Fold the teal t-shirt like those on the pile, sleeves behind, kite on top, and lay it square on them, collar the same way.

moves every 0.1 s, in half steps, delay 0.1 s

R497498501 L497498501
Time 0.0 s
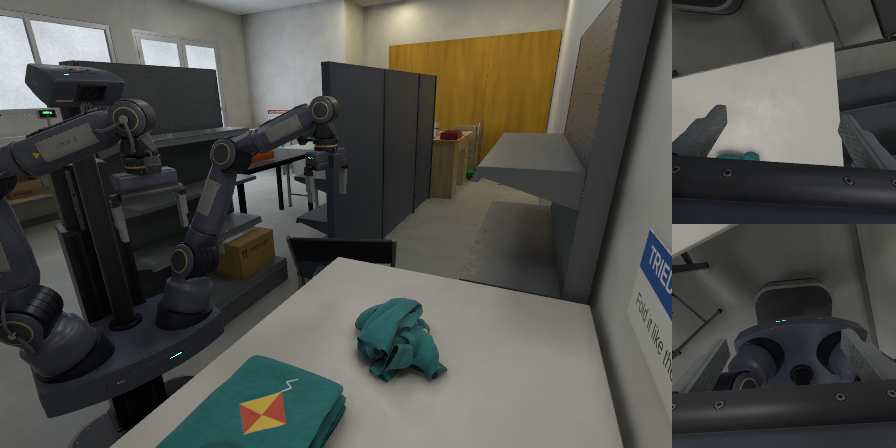C519 R403566430500600500429500430110e330533418 L493567495500600500571500570110e423539514

R497500501
hold
R496500498e496490498 Le496490503
Re495484497 Le493482506
Re493480497 L496500498e490478506
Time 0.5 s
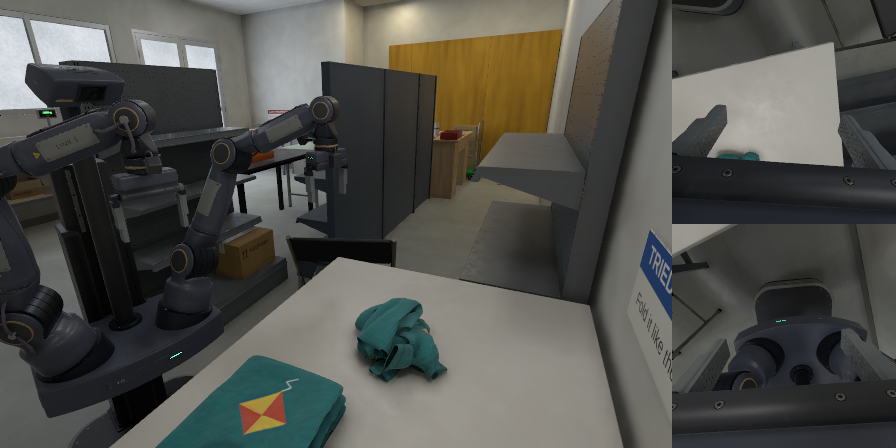C519 R403566430500600500429500430110e330532418 L493567495500600500571500570110e423538514

Re495480497 Le491476505
Re493474497 Le490472506
Re493470497 Le492470507
R497500501e493468497 Le492466507
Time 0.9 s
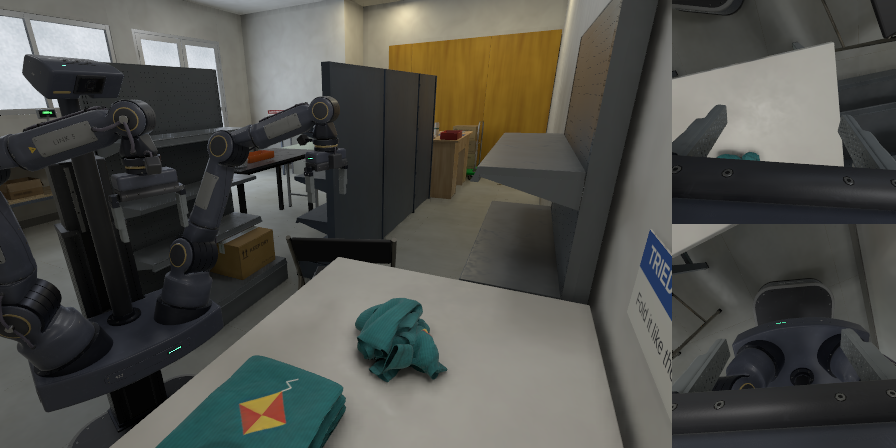C519 R403566430500600500429500430110e328527417 L493567495500600500571500570110e421533515

Re493466497 Le490464506
Re493462497 L497498501e490460506
Re493460497 Le493458506
Re495458497 Le493456506
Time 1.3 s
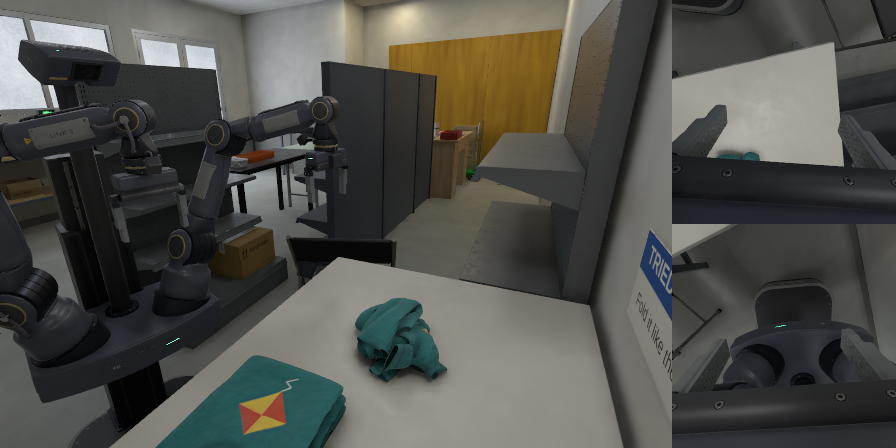C519 R403566430500600500429500430110e327520416 L493567495500600500571500570110e419525517

Re496456498 Le493456506
Re497458496 Le494458504
Re499458497 Le496456503
Re499458497 Le496458503
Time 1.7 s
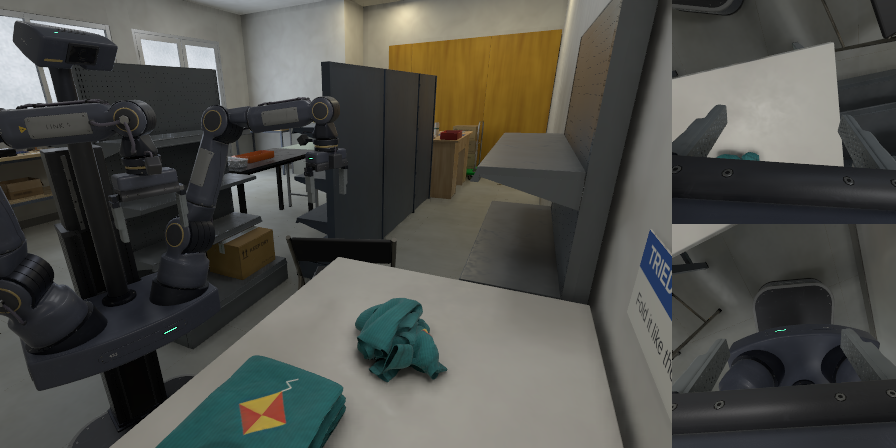C519 R403566430500600500429500430110e326511416 L493567495500600500571500570110e418516518

Re501460498 Le499458502
Re501458498 Le499458502
Re503458499 Le500458500
Re504458500 Le502458501
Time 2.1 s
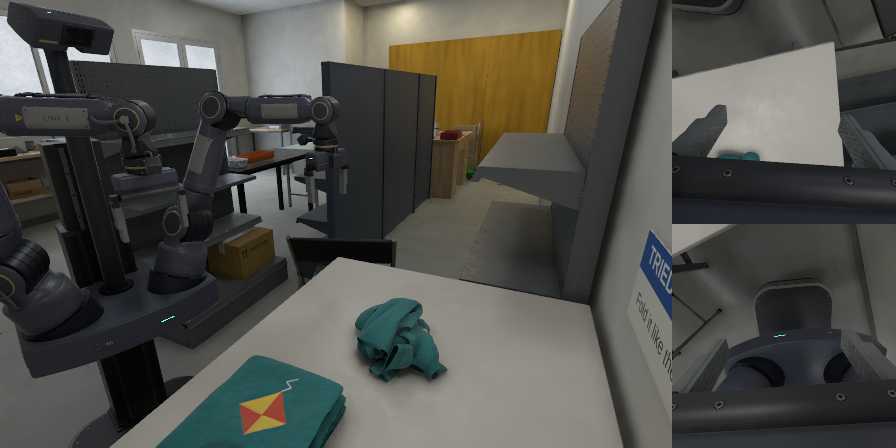C519 R403566430500600500429500430110e326502415 L493567495500600500571500570110e418507518

Re505458498 Le503458499
Re507458499 Le503458499
Re507460499 Le505460498
Re509460500 Le505460498
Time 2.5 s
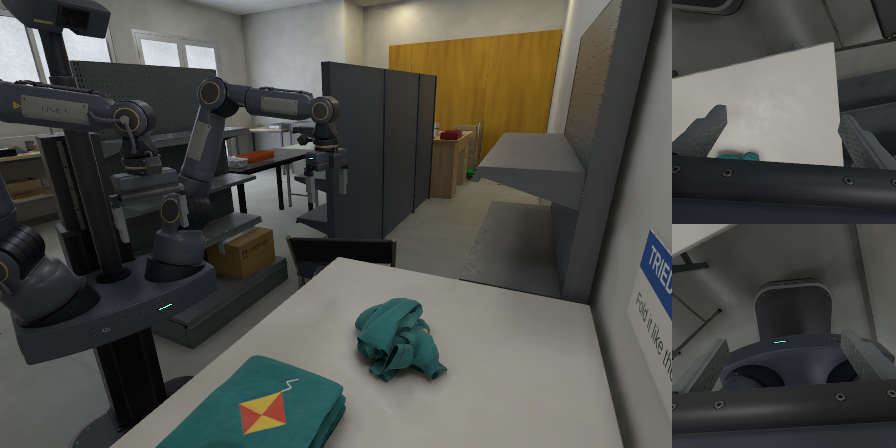C519 R403566430500600500429500430110e328493415 L493568495500600500571500570110e419498518

Re509464500 Le505464498
Re508470502 Le505470498
R497498501e506476501 L497496501e505476498
R497496501e506480501 Le505480498
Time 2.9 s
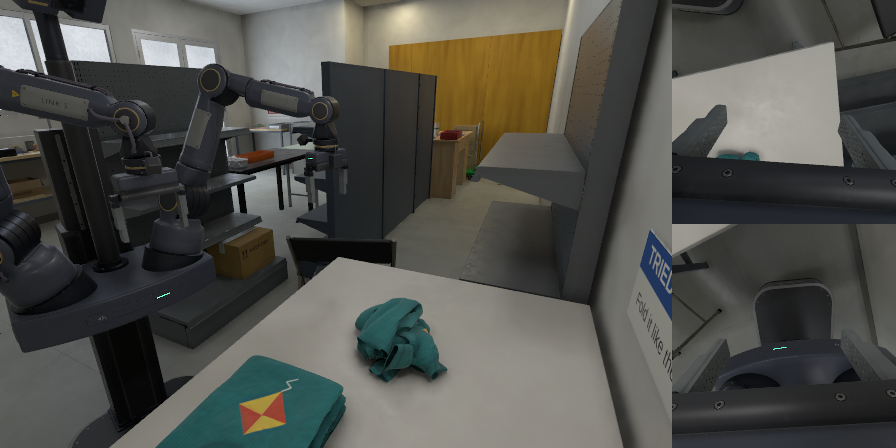C519 R403567430500600500429500430110e330484415 L493568495500600500571500570110e420489517

Re504484500 Le503484499
hold
Re503492499 Le503492499
hold
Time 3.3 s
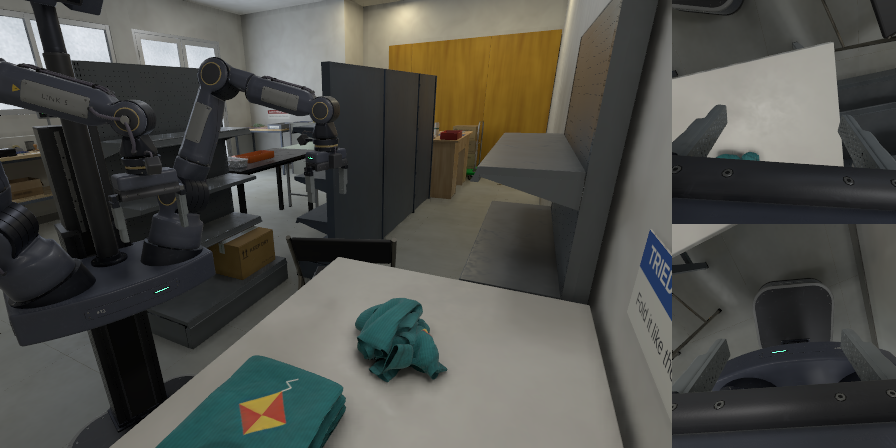C519 R403566430500600500429500430110e331482415 L493567495500600500571500570110e421487517

hold
hold
hold
R494496495500500500460 L488496492500500500460
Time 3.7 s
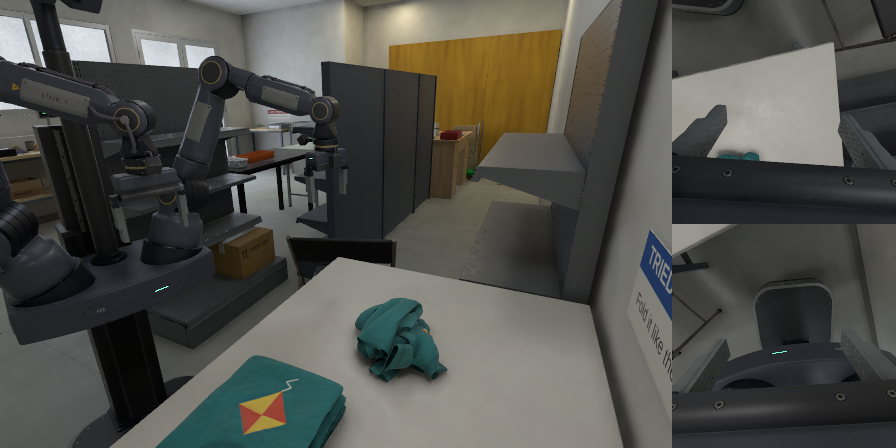C519 R403566430500600500429500430110e331481415 L493567495500600500571500570110e421486517

R490496489500500500460 L479494483500500500460
R485496480500500500460 L468494474501500498460
R481496471 L458494467
R476498467501500498467 L448494460500500500465
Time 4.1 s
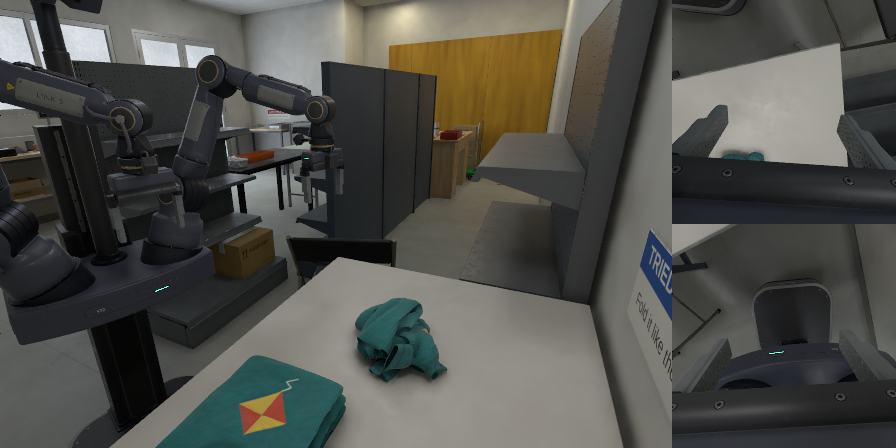C519 R402566427500600500429500430099e329481414 L489567492500600500571500570100e419485518

R475496464 L444494454
R476496462 L443494453
R476496462 L441494452
R474496461 L441494452
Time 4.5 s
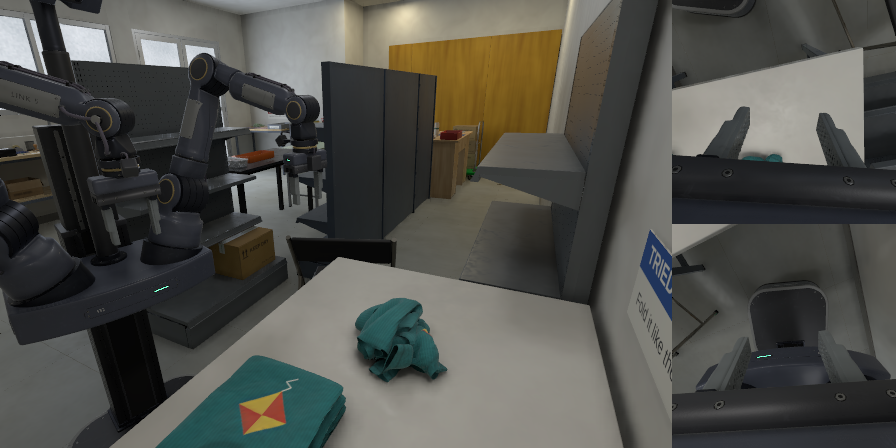C519 R397565420500600501429501430066e323481412 L478566483500600500571500570065e413484520

R474496461 L441494452
R474496461 L441494452
R476496462 L441494452
R475496464 L442494455498500499500
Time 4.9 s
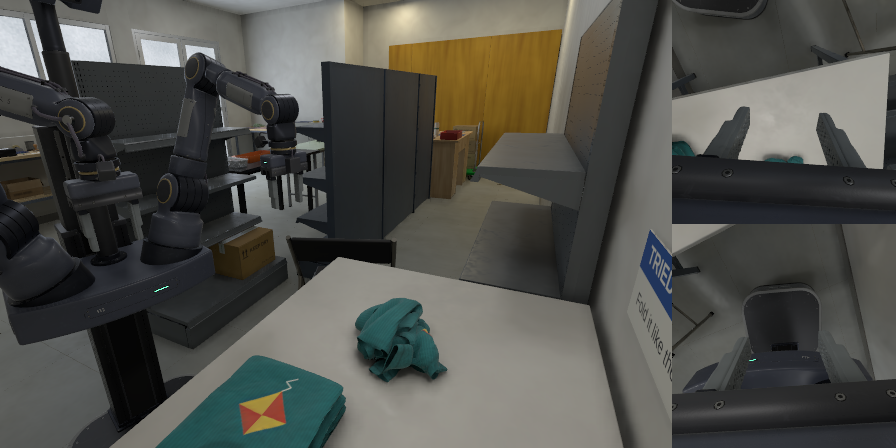C519 R391565410500600501429501430066e316481410 L464565471500600501571499570065e409483522

R475496464 L442494455
R476496462 L443494453
R476496462 L443494453
R476496462 L443494453
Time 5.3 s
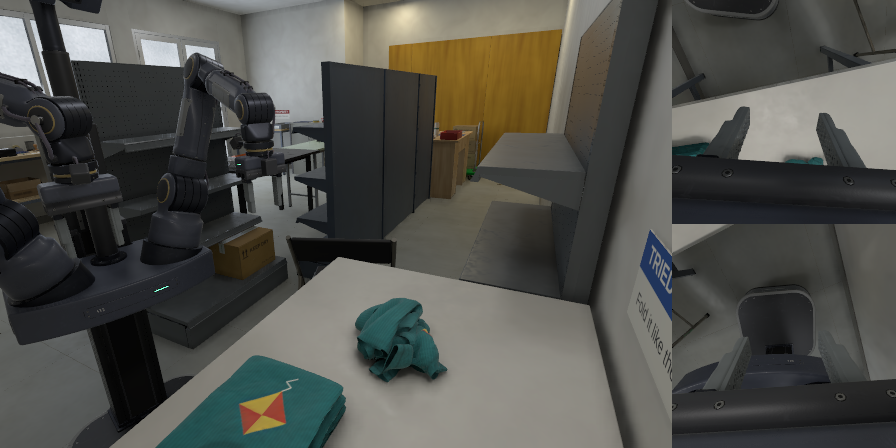C519 R387564403500600501429501430066e313481409 L453564462501600500571499570065e409483523

R475494464 L444494456
R480496468 L450496461
R483496474 L457496469
R486498482 L469498477
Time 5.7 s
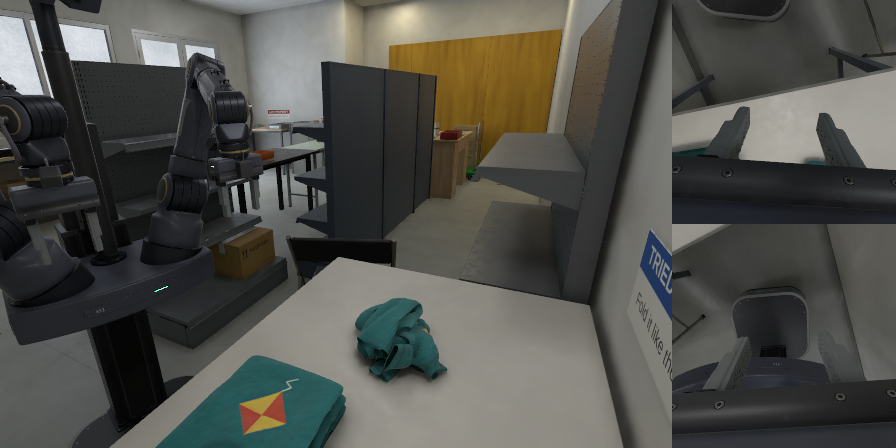C519 R382564395500600501429501430066e309482409 L442563452501600500571499570065e410483521

R490498489 L480498486
L490498493
hold
hold
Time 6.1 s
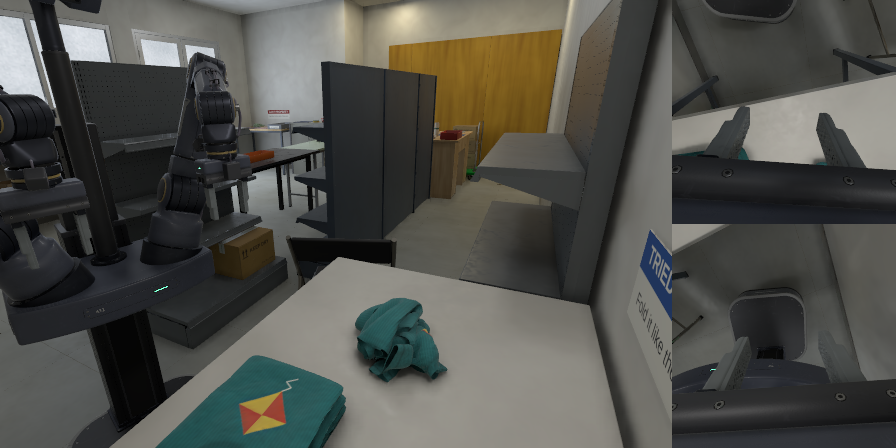C519 R381563392500600501429501430066e307482409 L437563448501600500571500570065e412483519

hold
hold
hold
R496498503 L496498503
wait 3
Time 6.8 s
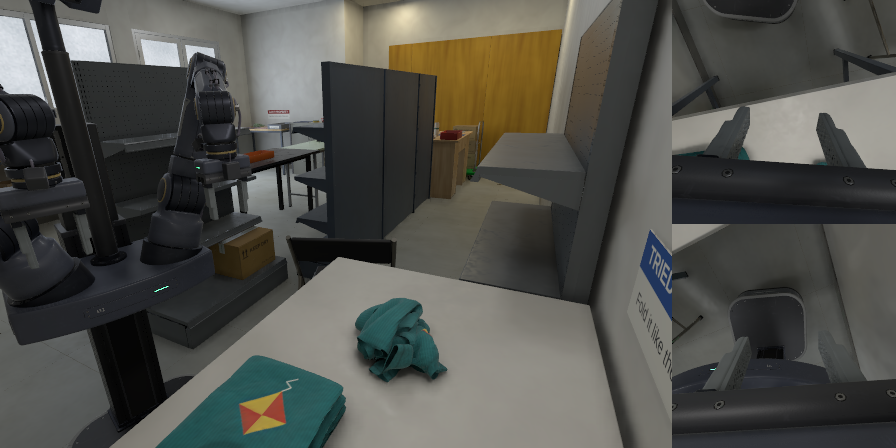C519 R380563392500600500429500430066e307482409 L437563449500600500571500570065e411483520

hold
B505504505
B515512514
B525521524
B534528531
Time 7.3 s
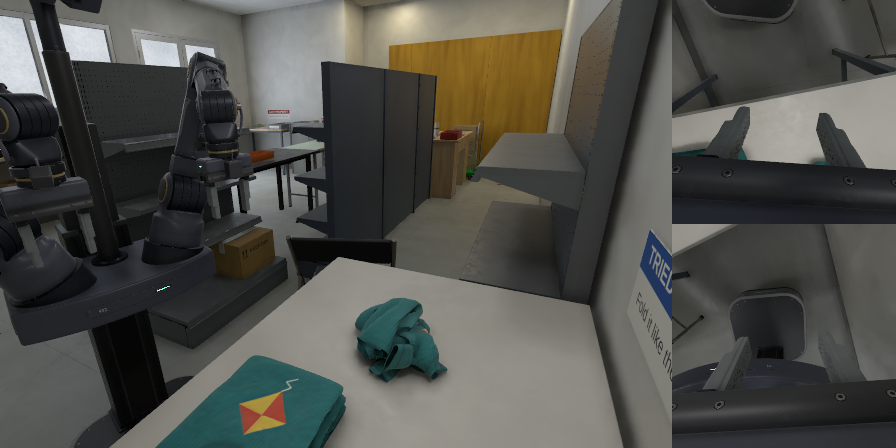C519 R384563393501600500430501428066e312482408 L440563450501600500570499572065e414483521

B540535538
B545539543
B547540545
B548541546
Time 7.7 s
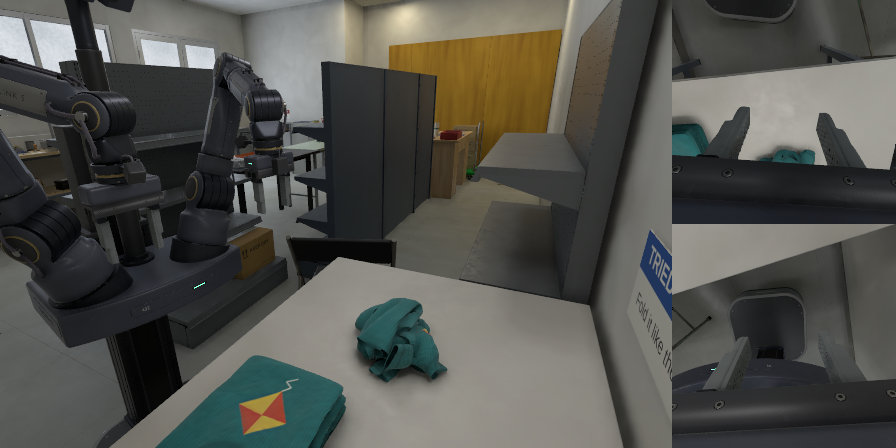C519 R416563396500600500438500421066e341482404 L465563459500600500562500579065e430483527

B545540544
B540535539
B533528532
B525521524
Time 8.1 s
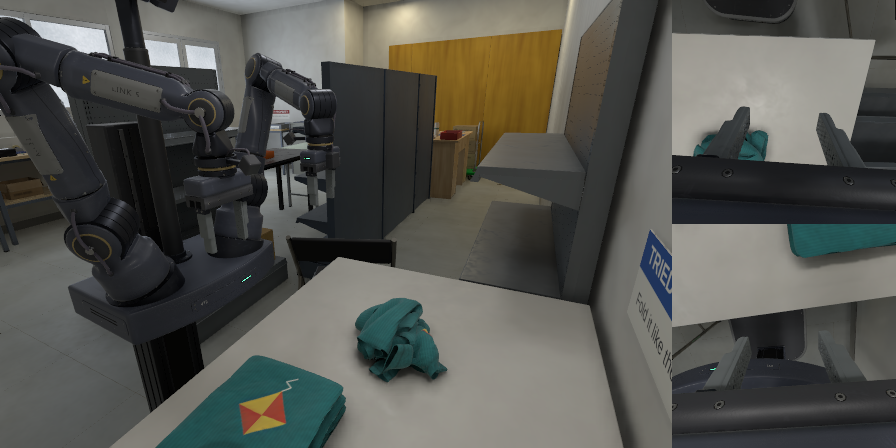C519 R452563406500600500449500414066e377482403 L493563475500600500551500586065e449483537

B517514516
hold
hold
hold
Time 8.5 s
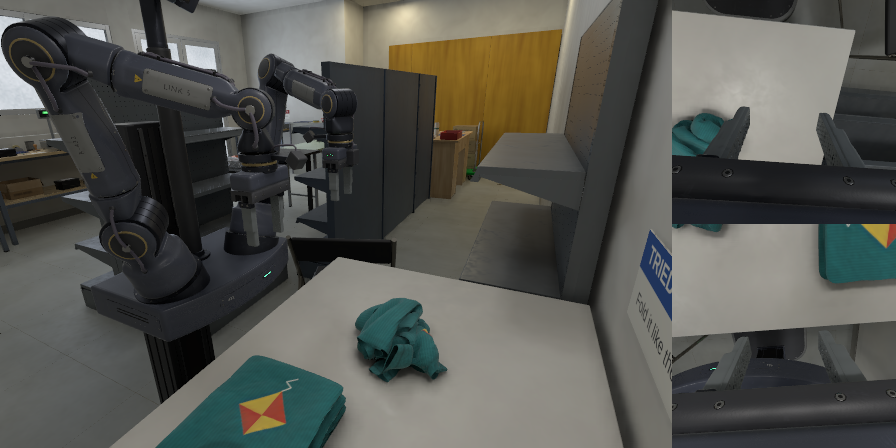C519 R466563411500600500454500411066e390482404 L502563482500600500546500589065e456483541

hold
hold
hold
R497498501 L497498501
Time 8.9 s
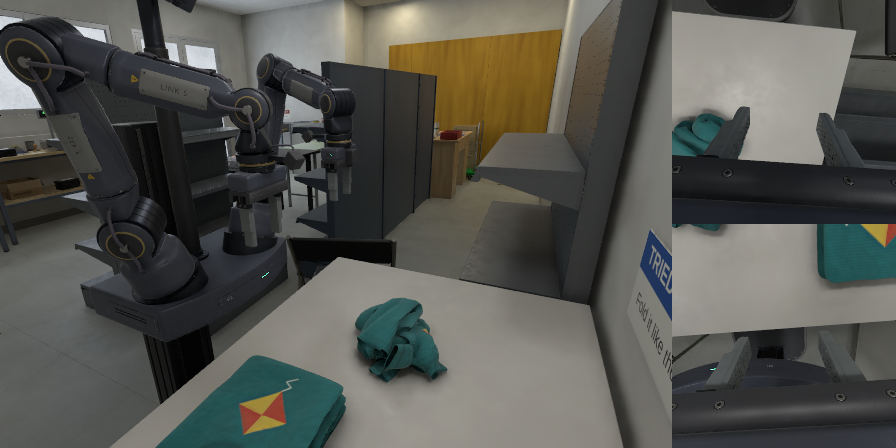C519 R465563410500600500454500411066e390482404 L502563481500600500546500589065e456483541

hold
hold
hold
R505502498500496500472 L501504494500500500506
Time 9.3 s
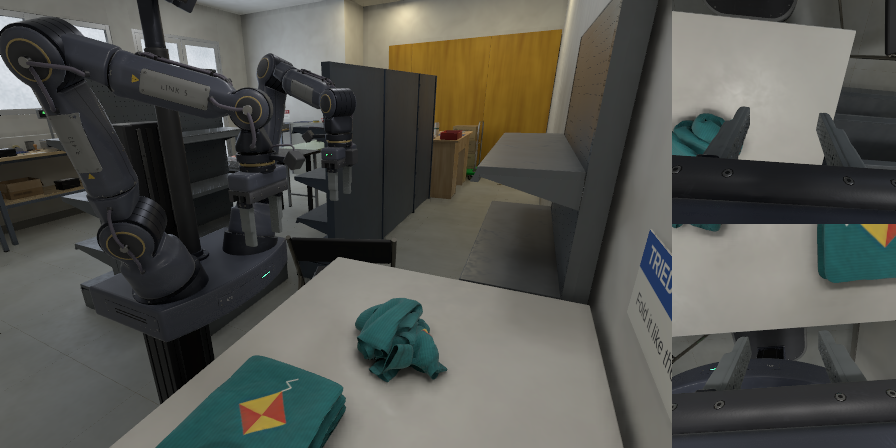C519 R465563410500600500454500411066e390482404 L502563481500600500546500589065e456483541

R516508494500490500500 L503510488
R529514490500484500500 L509518480
R538518485500480500500 L515522474
R544522481500476500500 L516528466
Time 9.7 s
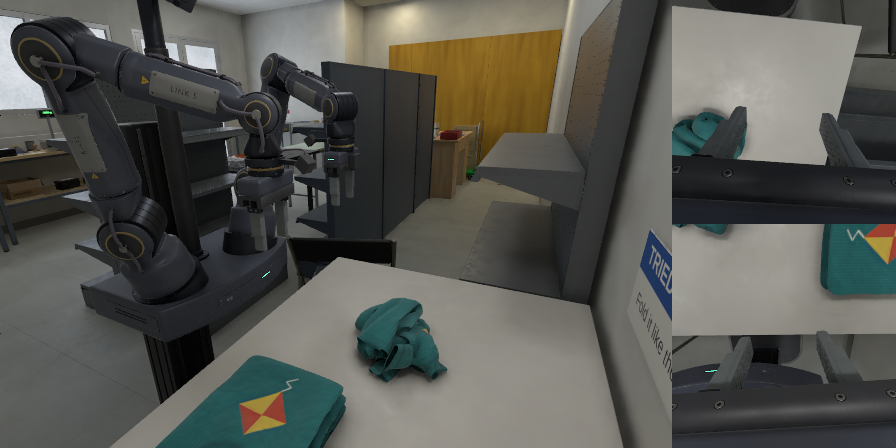C519 R469566408500600501461500408055e394482404 L504566478500600500546500589071e459483539

R551526480500474500500 L519532460
R554524479499472497500 L522534459
R554524479499470497500 L519534460
R554526479498470499500 L519534460
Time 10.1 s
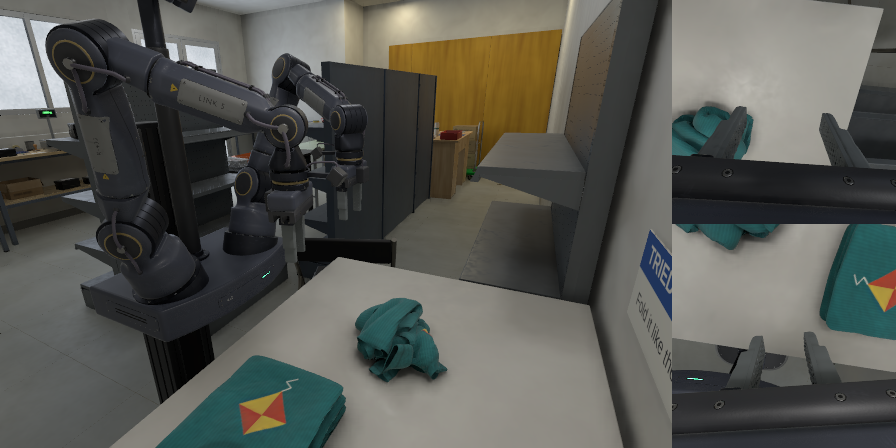C519 R481571404500600500481500402038e406483404 L508573469500600500546500589071e468485532

R554526479500472500500 L519532460
R554524479501472498500 L519532460
R554524479501472498500 L519534460
R554526479498470499500 L521534461
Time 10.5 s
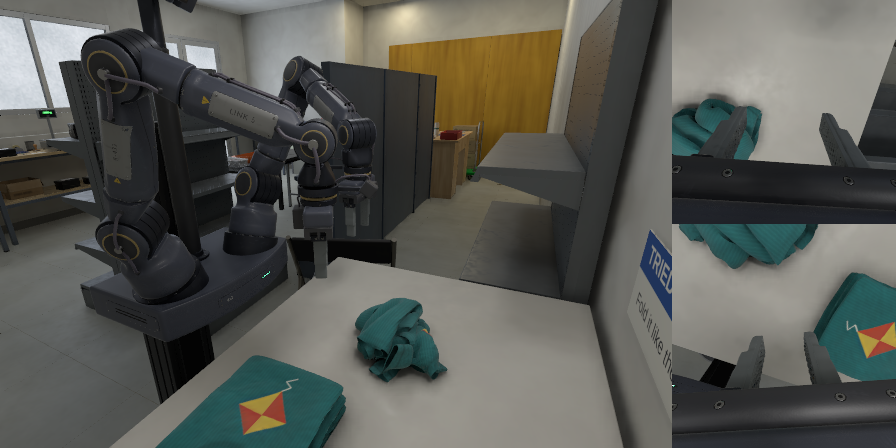C519 R495578398500600501505501400038e423488402 L513582459500600500546500589071e479488521

R553526481498472499500 L521532461
R554524479501472498500 L519532460
R554524479501470498500 L519534460
R552526478498472499500 L519534460
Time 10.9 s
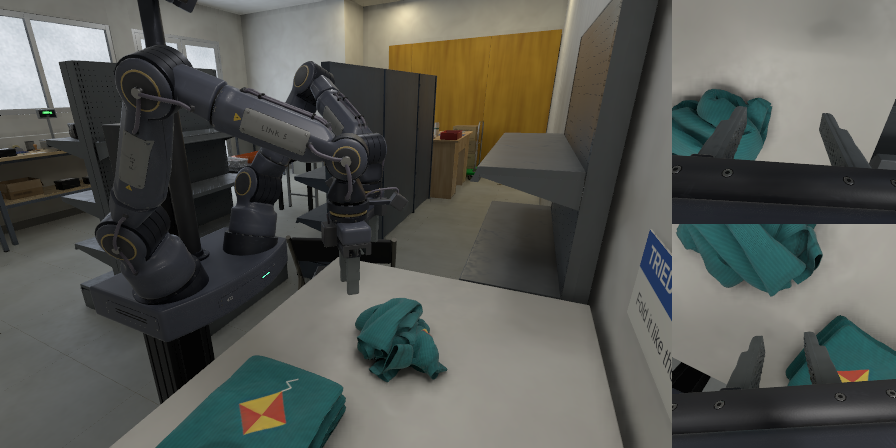C519 R505583394500600501524501403038e431493400 L517588451500600500546500589071e485492514

R554526479498472499500 L521534461
R554524479500472500500 L521532461
R554524479501472498500 L519532460
R544522481499476497500 L516528466
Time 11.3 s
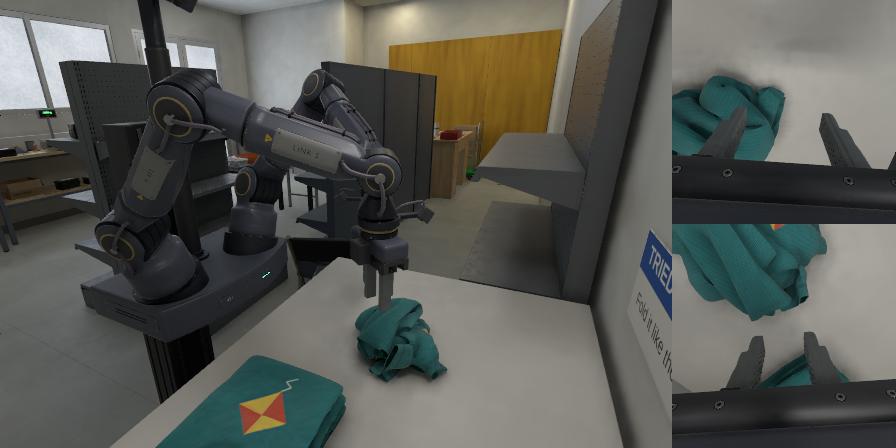C519 R517588389499600500544501410038e443502397 L522596443500600500546500589071e491497505

R535518486498480499500 L513524473
R527512490500484500500 L509516480
R518508495501490498500 L506510487
R507502499
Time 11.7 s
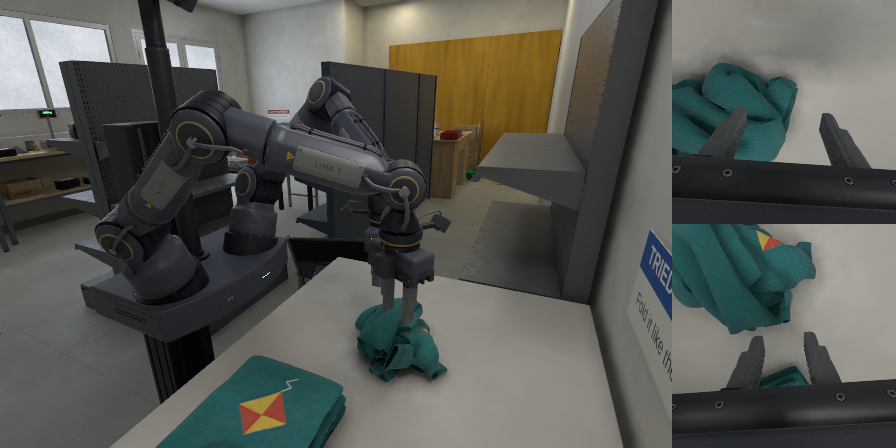C519 R525592386500600501557501418038e451511395 L525601437500600500546500589071e495503498

R500498500498498499500
hold
R497498501500500500500
R500500500500500500496 L498500499500500500472
